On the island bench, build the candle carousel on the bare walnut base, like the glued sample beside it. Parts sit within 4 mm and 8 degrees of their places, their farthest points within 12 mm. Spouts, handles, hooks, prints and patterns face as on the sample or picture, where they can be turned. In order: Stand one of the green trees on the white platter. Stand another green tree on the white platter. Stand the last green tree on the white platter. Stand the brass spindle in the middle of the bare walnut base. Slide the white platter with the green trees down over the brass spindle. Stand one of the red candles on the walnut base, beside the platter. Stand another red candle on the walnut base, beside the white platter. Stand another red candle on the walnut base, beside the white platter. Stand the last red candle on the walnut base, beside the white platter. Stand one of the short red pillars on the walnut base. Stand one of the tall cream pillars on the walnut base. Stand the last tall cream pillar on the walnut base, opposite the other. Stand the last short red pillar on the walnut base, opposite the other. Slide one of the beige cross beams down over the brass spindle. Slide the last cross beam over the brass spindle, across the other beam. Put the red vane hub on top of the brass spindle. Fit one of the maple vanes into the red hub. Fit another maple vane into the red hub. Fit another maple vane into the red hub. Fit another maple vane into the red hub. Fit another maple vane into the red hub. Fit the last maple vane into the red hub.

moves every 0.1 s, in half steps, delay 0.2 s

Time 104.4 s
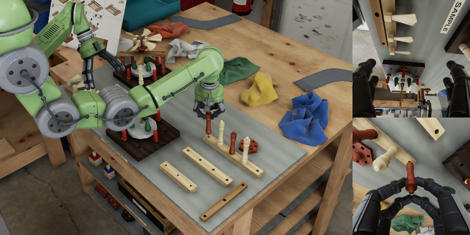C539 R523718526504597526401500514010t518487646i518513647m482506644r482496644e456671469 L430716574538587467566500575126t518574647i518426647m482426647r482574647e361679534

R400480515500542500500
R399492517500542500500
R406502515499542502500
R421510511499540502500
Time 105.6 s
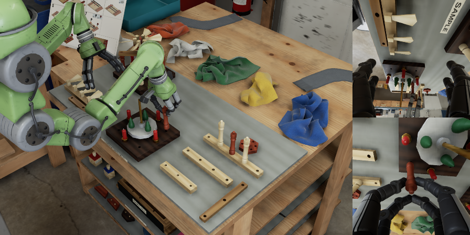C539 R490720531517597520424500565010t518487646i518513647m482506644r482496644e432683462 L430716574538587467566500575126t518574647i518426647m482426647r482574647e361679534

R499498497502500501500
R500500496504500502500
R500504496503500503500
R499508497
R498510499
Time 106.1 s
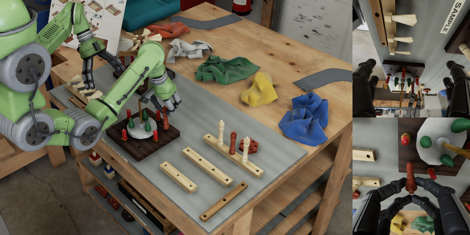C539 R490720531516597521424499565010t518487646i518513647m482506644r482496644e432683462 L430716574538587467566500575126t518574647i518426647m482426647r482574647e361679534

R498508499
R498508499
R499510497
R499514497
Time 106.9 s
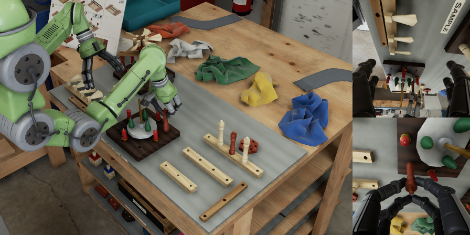C539 R490723531515597521424497565010t518487646i518513646m482506644r482496644e432684462 L430716574538587467566500575126t518574647i518426647m482426647r482574647e362679534

R497524497t501520490m500479488r500521487
R498522495
hold
R498518495i500469483r500522487
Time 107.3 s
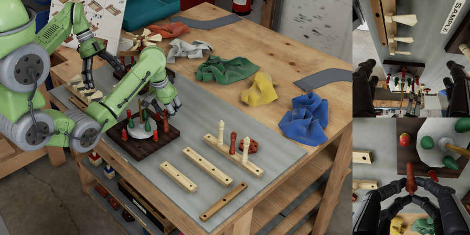C539 R490725531515597521424497565010t518487646i518513646m482506644r482496644e432684462 L430716574538587467566500575126t518574647i518426647m482426647r482574647e362679534

hold
R497518497500500500500
Rt500521490i500468483m500478487
R497512497t500511495i500483493m500488494r500512494
R500502496t500501500i500500501m500499500r500501500
R499498497t500499500i500501500m500501500r500499500
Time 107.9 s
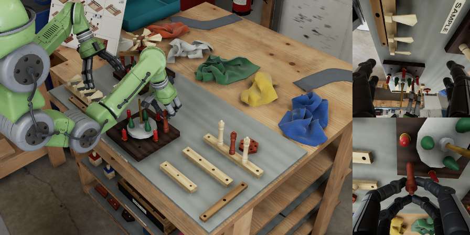C539 R490725531515597521424497565010t518487646i518513646m482506644r482496644e432684462 L430716574538587467566500575126t518574647i518426647m482426647r482574647e362679534

R499498497t500498500i500501500m500501500r500499500
R499496497i500501499m500502499r500498499
R499492497t500498500i500502500m500502500r500498500
R499476497t500492500i500508499m500511501r500488501
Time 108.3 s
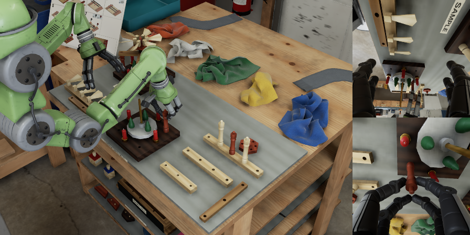C539 R490724531515597521424497565015t518485646i518516647m482508644r482493644e432684462 L430717574538587467566500575126t518574647i518426647m482426647r482574647e362679534

R496456498t500492500i500509499m500512502r500486502
R507446494501502498500m500511502r500487502
R523452488501508498500t500498500i500502500m500507501
R548462480502516496500m500504501r500496501
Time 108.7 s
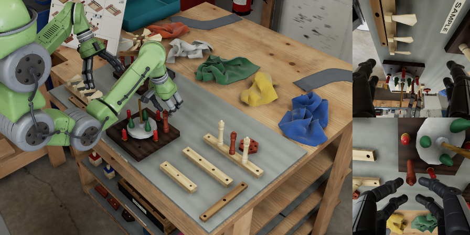C539 R490718531515596522424497565029t518478646i518523646m482517645r482483645e432683462 L430716574538587467566500575126t518574647i518426647m482426647r482574647e361679534

R572472470502522495500
R589482463504526495500
R597490459504530495500
R599494458503530493500
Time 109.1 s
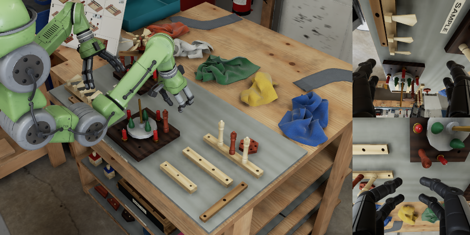C539 R502711526520596521433498574031t518477646i518524646m482522646r482478646e436680464 L430716574538587467566500575126t518574647i518426647m482426647r482574647e361679534

R599498458501530492500
R591502461501528492500
R583508466501528492500
R569514472501526492500
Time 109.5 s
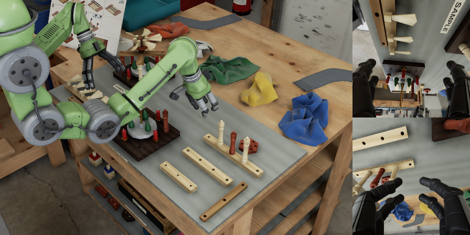C539 R523711518528594518450499586031t518477646i518523646m482522646r482478646e445678465 L430716574538587467566500575126t518574647i518426647m482426647r482574647e361679534

R554522478501520494500
R532530486500512496500
R512534492502506496500
R500532496
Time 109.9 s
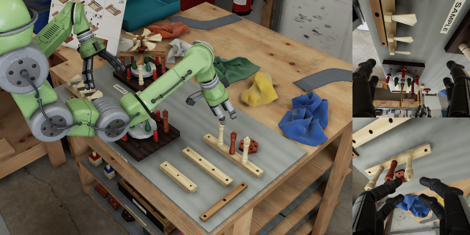C539 R538715513534593513465500594031t518477646i518523646m482522646r482478646e453677465 L430716574538587467566500575126t518574647i518426647m482426647r482574647e361679534

R496526498
R498520499
R497514501
R498508499
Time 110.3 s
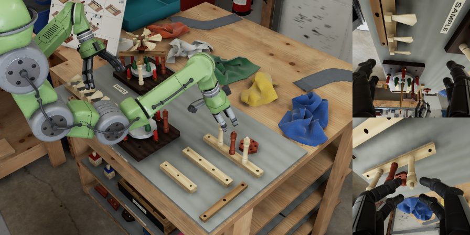C539 R538721512535593513466500594031t518477646i518523646m482522646r482478646e452679465 L430716574538587467566500575126t518574647i518426647m482426647r482574647e361679534

hold
hold
hold
hold
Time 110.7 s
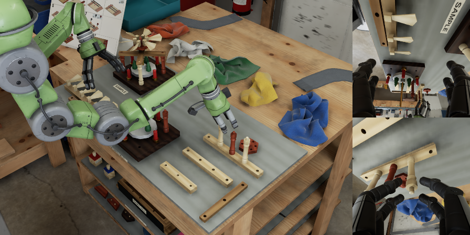C539 R538722513535593513466500594031t518477646i518523646m482522646r482478646e451680464 L430716574538587467566500575126t518574647i518426647m482426647r482574647e361679534

hold
R496500500t500504500i500496500m500496500r500505500
R496502500497500501500
Rm500496500
R497500501500500500500t500504500i500496500m500496500r500505500
Ri500496500m500496500r500505500
R498498499t500504500i500496500m500496500r500505500
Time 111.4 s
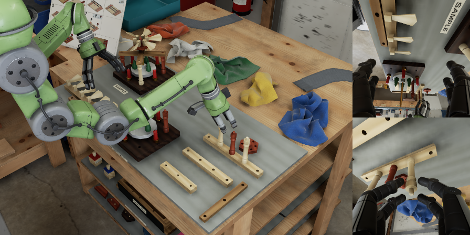C539 R538723513535593512466501594023t518480646i518520646m482519646r482482646e451680465 L430716574538587467566500575126t518574647i518426647m482426647r482574647e361679534

Rt500504500i500496500m500495500r500505500
Ri500496500m500496500r500505500
Rt500504500i500496500m500495500
Rt500503499i500494498m500494498r500506498
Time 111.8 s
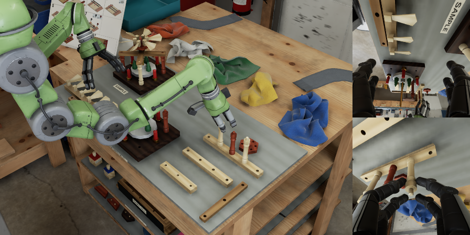C539 R538723513535593513466500594015t518485646i518516646m482514646r482488647e451680465 L430716574538587467566500575126t518574647i518426647m482426647r482574647e361679534

Rt500513494i500480491m500481491r500519490
Rt500522488i500468481m500471482r500530481
Rt500522488i500468481m500474483
Rt500522489i500468482m500474484r500526484
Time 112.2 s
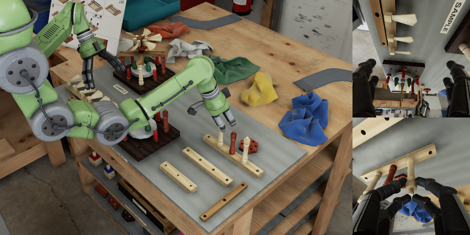C539 R538723513535593513466500594012t518486646i518514646m482507645r482494645e451680465 L430716574538587467566500575126t518574647i518426647m482426647r482574647e361679534

Rt500523488i500467481r500527483
Ri500466480m500473483r500527482
R498492499
R498486499
R498480499
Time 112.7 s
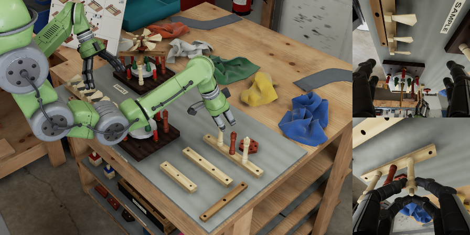C539 R538723513535593513466500594010t518488645i518513645m482506643r482496643e451679465 L430716574538587467566500575126t518574647i518426647m482426647r482574647e361679534

R497476501
R500468520
R500462544
R488464571
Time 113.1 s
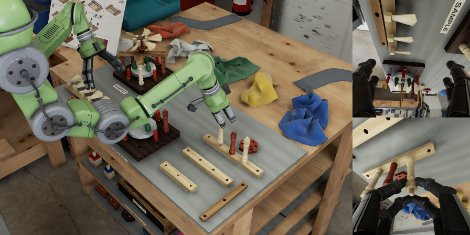C539 R538719513535593513466500594010t518488645i518513645m482506643r482496643e452679465 L430716574538587467566500575126t518574647i518426647m482426647r482574647e361679534

R472472588500498500500
R449480596
R434484591500498500500
R416488581500496500500
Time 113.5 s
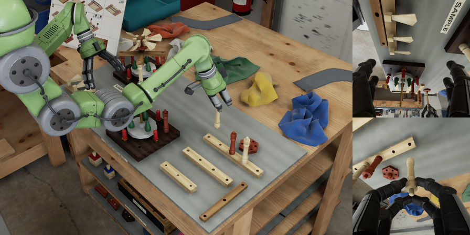C539 R533712531535593513465500594010t518488645i518513645m482506643r482496643e454673475 L430717574538587467566500575126t518574647i518426647m482426647r482574647e361679534

R408490571
R399494560
R395498550502498501500
R391502539
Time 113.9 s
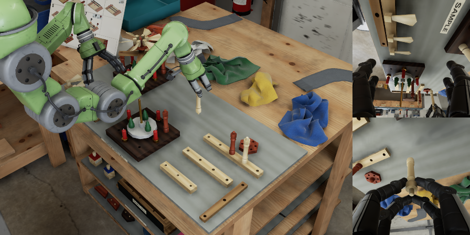C539 R517710545535593513463501593010t518488645i518513645m482506643r482496643e448673480 L430716574538587467566500575126t518574647i518426647m482426647r482574647e361679534

R389502530500496500500
R389504519
R391506509
R402508499501498503500
